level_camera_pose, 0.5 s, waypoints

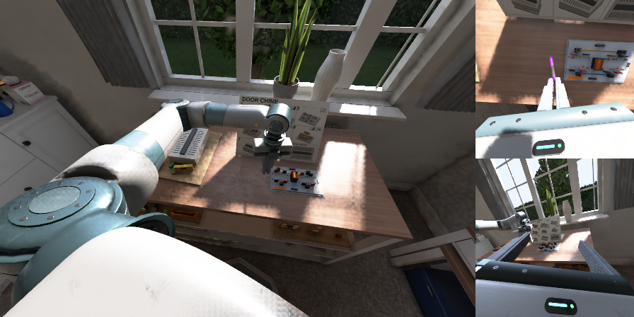R 498 338 -99, -17 7 98, 91 38 13, 128. L 118 540 393, -1 100 0, 100 1 5, 6. Base. Head 30 50. Camera 652, 0 76 65, 100 0 0
R625584225483507598591538513128 L529635348499600500600501505006 B500500500 E500500

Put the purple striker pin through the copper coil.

L561647332500600500599500488000
